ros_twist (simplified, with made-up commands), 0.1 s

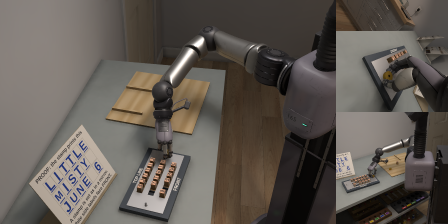R 389 -291 39, -1 -1 -100, 62 78 -1, 19, tips 12 24 104, 21 55 106, 5 55 106, -8 37 47. Base. Camera 1001 448 935, -51 -61 -61, -77 64 0

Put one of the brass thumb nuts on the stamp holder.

twist: {linear: {x: -0.003, y: 0.005, z: -0.005}, angular: {x: -0.04, y: 0.00, z: -1.47}}
gripper: {position: 0.004}
thumb: {thumb_x: 0.000, thumb_y: 0.000, thumb_z: 0.000}
index: {index_x: 0.000, index_y: 0.000, index_z: 0.000}
middle: {middle_x: 0.000, middle_y: 0.000, middle_z: 0.000}
ring: {ring_x: 0.000, ring_y: 0.000, ring_z: 0.000}
cmd_vel: {linear: {x: 0.000, y: 0.000}, angular: {z: 0.00}}
